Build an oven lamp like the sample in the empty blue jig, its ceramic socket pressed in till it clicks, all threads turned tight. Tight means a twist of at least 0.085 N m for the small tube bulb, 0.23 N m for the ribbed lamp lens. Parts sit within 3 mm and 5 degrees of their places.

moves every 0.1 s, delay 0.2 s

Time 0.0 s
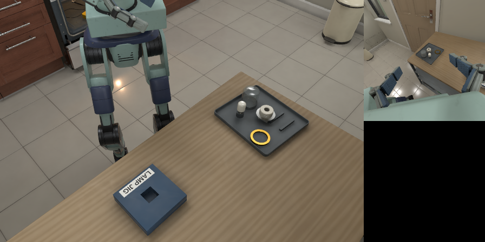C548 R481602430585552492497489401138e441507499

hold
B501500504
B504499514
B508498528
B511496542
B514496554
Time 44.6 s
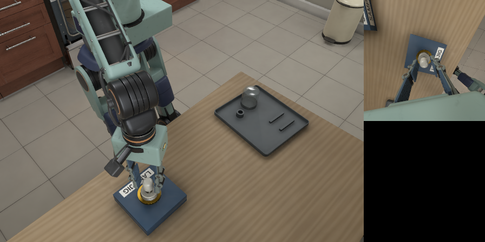C548 R481657341500600500401500515039e444546410

hold
hold
R500500501500500500481
hold
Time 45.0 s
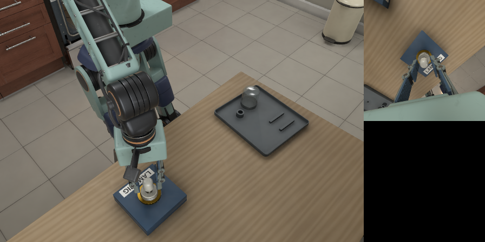C548 R481657341500600500402500481039e442548409

R500500500
hold
hold
hold
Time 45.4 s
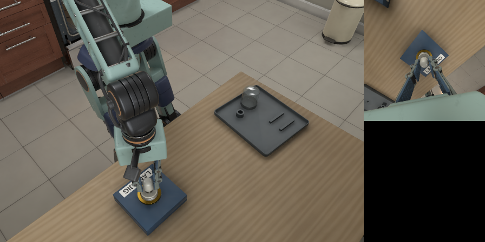C548 R481657341500600500402500481024e442548410

R499500500499501500494
R499500500499508500500e498500500
R499500499500520500500
R499500499500534500500
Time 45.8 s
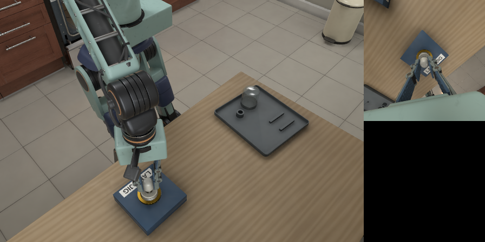C548 R481657342500600500401500483024e442548410

R499500499500546500500
R499500499500552500500
R499500499500554500500
R499500500499555500500
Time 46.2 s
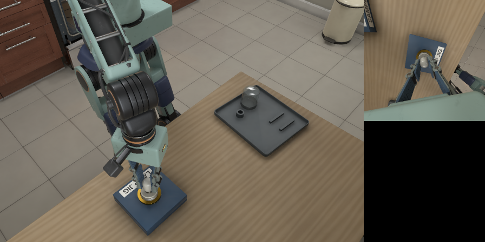C548 R482657341500600501407500537024e444547410

R499500500499555501500
R499500499500555501500
R498500499500554500500
R498500500500554500500
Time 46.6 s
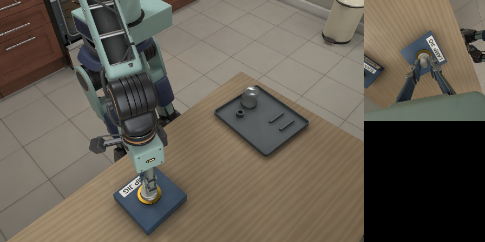C548 R482658341500600500463500593024e451544412

R499500500500555501500
R499500500500555501500
R499500500500554501500
R498500500500554501500
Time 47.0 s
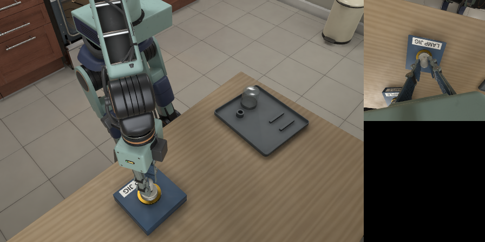C548 R482658341501600500551500586024e459542414

R499500500500554501500
R499500500500555500500
R499500500500554500500
R499500500500554501500
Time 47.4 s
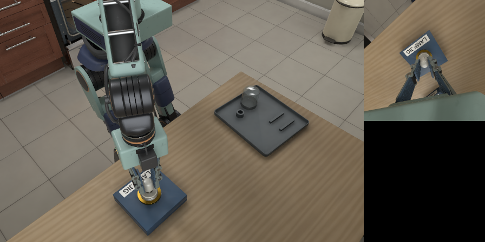C548 R482658341501600500598499522024e466542415

R499500500500554500500
R499500500500554500500
R499500500500554500500
R499500500500554500500
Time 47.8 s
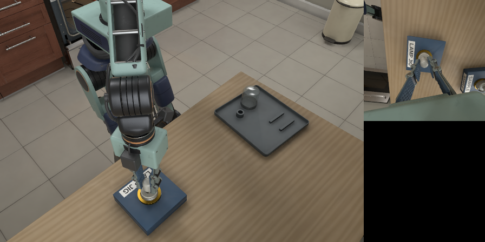C548 R481658341501600500588499453024e471542416

R500500500500554500500
R500500500500554501500
R500500500500554501500
R500499500500554500500
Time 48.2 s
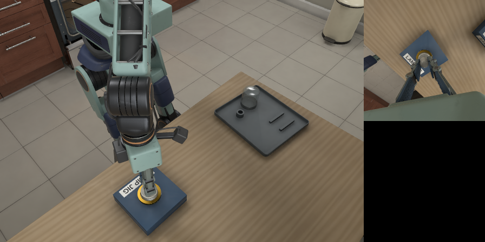C548 R481658341500600500517500402024e480544418

R499499499500554500500
R500499499500554501500
R500499499500554501500
R499499499500554500500
